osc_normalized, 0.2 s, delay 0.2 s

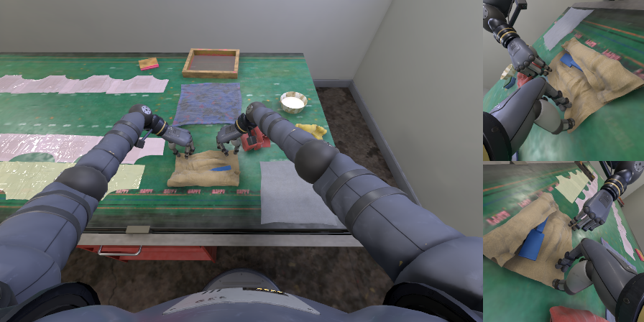R 614 57 866, 0 2 -100, -1 100 2, 19, tips 15 16 125, 24 49 125, 6 50 126, -10 40 66, -21 39 59. L 600 225 866, 0 -3 -100, 6 100 -3, 20, tips 15 -15 125, 24 -49 125, 6 -50 126, -10 -40 66, -22 -39 59. Base. Head 0 55. Camera 120 -1 1505, 57 0 -82, 0 -100 0

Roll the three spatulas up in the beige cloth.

[0.000, 0.000, 0.000, 0.000, 0.000, 0.000, 1.00, 0.009, 0.091, -0.029, -0.016, -0.042, -0.021, -0.004, -0.042, -0.024, 0.000, 0.000, -0.009, 0.002, 0.001, -0.020, 0.000, 0.000, 0.000, 0.000, 0.000, 0.000, 1.00, 0.009, -0.090, -0.023, -0.012, 0.044, -0.018, -0.004, 0.041, -0.024, 0.000, 0.005, -0.013, 0.003, -0.001, -0.008, 0.000, 0.000, 0.000, 0.000, 0.000]
